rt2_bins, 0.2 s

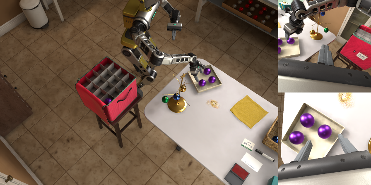R 585 -247 861, 45 -4 -89, -7 -100 0, 78. L 309 -91 1025, 25 -92 -31, -97 -26 0, 0. Base. Camera 596 -1431 2569, -20 45 -87, 93 37 -3

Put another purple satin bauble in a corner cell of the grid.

0 138 127 106 128 128 128 75 128 128 128 128 128 128 255 128 128 128
